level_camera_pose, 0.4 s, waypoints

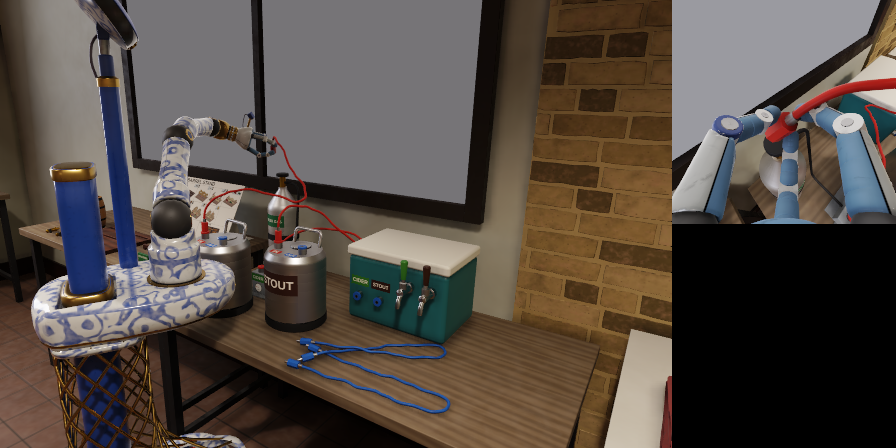R -254 200 1908, 92 31 22, 2 54 -84, 21, tips 0 -12 148, 17 11 147, -15 18 147. Base. Camera 752, 0 26 96, 100 -1 0
R436550727592531522502554416021t500500500i500500500m500500500 B500500500

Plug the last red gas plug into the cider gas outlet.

R433570708596526498494516401006t500533477i494479492m505474492
